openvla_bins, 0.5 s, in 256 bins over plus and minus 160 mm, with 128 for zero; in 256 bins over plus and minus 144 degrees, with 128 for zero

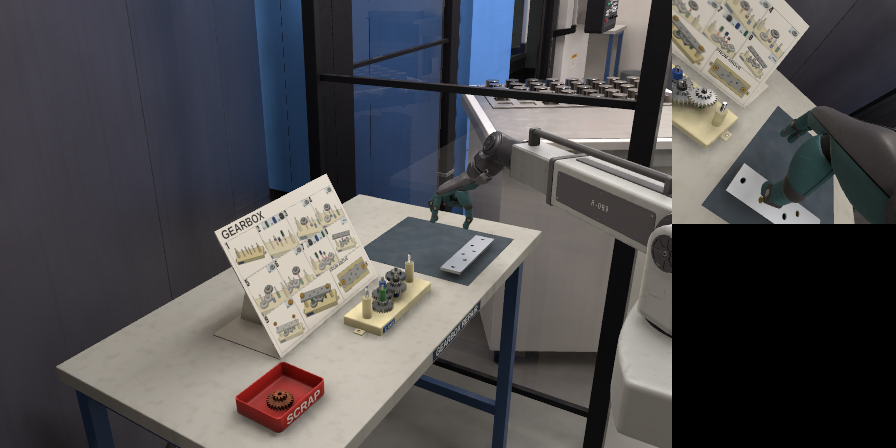R 290 -9 1597, 1 92 39, -85 -19 49, 70, tips 15 5 122, 24 90 123, 6 90 123, -8 31 78, -18 32 70. Base. Camera 778, -3 -92 -39

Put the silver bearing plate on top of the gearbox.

177 143 188 128 130 128 192 128 128 128 128 128 128 128 128 128 128 128 128 128 128 128 128 128 128
